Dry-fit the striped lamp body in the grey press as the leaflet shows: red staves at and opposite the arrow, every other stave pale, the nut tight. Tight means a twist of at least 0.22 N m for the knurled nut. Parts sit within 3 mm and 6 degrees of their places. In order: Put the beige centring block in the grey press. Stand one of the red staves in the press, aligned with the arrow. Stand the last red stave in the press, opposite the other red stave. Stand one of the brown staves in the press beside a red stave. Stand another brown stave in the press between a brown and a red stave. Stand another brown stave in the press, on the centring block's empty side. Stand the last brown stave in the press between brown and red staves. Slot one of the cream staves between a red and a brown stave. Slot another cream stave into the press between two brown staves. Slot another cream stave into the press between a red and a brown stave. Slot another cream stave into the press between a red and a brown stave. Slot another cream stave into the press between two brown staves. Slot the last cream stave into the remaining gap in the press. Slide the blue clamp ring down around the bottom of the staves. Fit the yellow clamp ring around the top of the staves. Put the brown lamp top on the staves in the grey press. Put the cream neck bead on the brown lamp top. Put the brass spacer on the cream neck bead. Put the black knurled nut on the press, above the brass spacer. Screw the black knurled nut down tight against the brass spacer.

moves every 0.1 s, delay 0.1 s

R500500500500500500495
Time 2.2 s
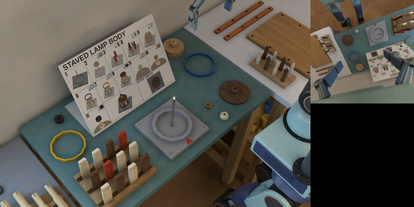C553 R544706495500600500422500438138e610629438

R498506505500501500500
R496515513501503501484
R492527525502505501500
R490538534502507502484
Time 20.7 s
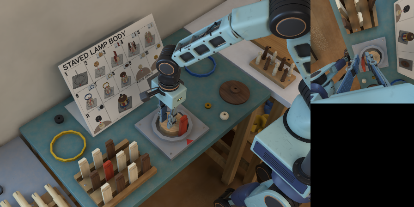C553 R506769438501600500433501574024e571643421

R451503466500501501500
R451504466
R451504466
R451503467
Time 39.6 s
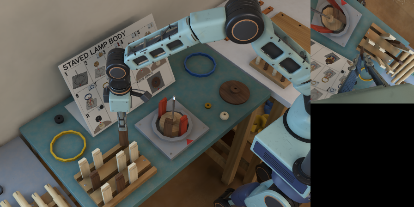C553 R476770438499600499492499400009e553659437

R528502522500544499500
R529502522500544499500
R528502522500543499500
R527501522500543500500
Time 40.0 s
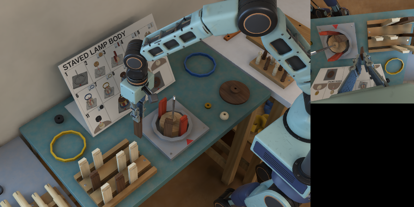C553 R489770448500600499432499427009e560652436

R526502521500541500500
R522501517500532499500
R515501511500522499500
R507501505500512499500
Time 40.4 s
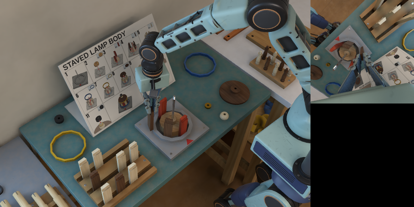C553 R499771457499600499404499472009e565647436

R502500502
hold
hold
R505500501
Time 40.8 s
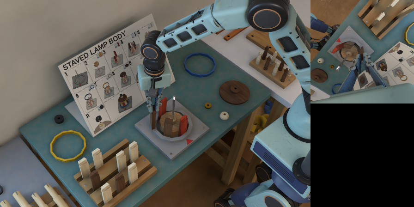C553 R500771457500600499402500479009e566647435

R511501502
R512501503
R510501502
R506503501
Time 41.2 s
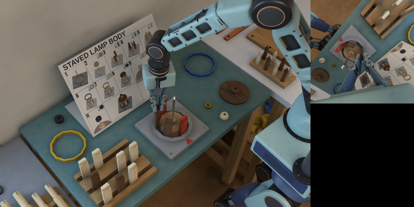C553 R505771458500600499402500479009e568645436

R502506500
R500508500
R500509500
R500509500
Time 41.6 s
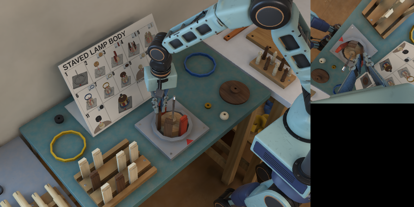C553 R505774459500600499402500479009e567646436

R500507500
R500504500
hold
hold
R500501500500500500515
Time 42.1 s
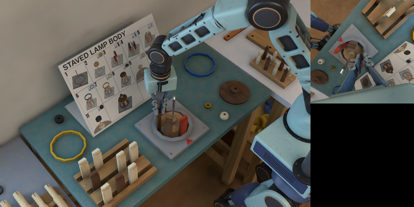C553 R505776458500600499402500479009e566647436

hold
hold
hold
hold
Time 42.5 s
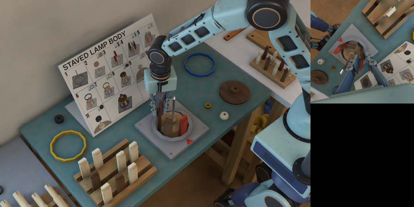C553 R505777458500600499402500479024e566647436

hold
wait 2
R499491499500501500500
R497482496500503500500
R492482484500509500500
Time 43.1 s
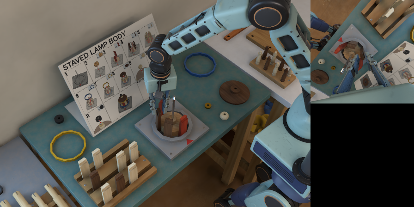C553 R505774458500600499402500480024e566647436

R484489470500515500500e498500478
R476495456501521500500
R473499448500525500500
R472501445500526500500
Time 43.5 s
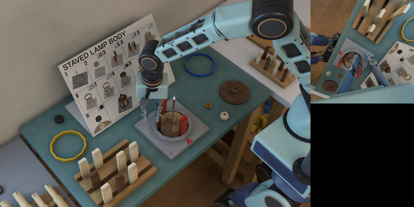C553 R497770443500600500400500506024e566646427

R471503445500527500500
R471504445500527500500
R471504445500527500500
R471504446500526500500
